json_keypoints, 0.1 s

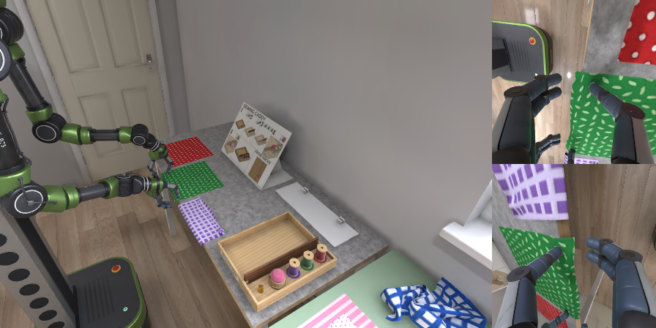R 481 -97 0, 52 1 -85, -85 0 -53, 35, tips 0 -26 146, 12 26 147, -12 26 147. L 492 109 19, -5 0 -100, 100 1 -5, 41, tips 0 32 146, 12 -26 146, -12 -26 146. Base. Camera 279 -1093 837, 42 72 -56, 86 -50 0
{"right": {"points": [418.5, -98.1, 102.1, 505.0, -96.9, 14.5, 458.0, -97.0, -14.6], "thumb": [0.0, -26.4, 145.8], "index": [11.5, 26.0, 146.8], "middle": [-11.5, 26.0, 146.8]}, "left": {"points": [498.6, 108.7, 138.6, 523.0, 108.9, 17.2, 461.9, 108.3, 20.3], "thumb": [0.0, 32.0, 145.8], "index": [11.5, -26.5, 146.2], "middle": [-11.5, -26.0, 146.3]}, "base": [0.0, 0.0, 0.000]}

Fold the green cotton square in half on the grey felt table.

{"right": {"points": [418.4, -98.9, 98.6, 497.8, -97.8, 6.4, 462.8, -97.9, -14.7], "thumb": [0.0, -20.5, 144.5], "middle": [-11.5, 26.0, 146.7]}, "left": {"points": [488.3, 108.4, 129.9, 504.1, 108.4, 8.4, 454.5, 108.1, 12.1], "thumb": [0.0, 30.5, 146.2], "index": [11.5, -26.6, 146.2]}}
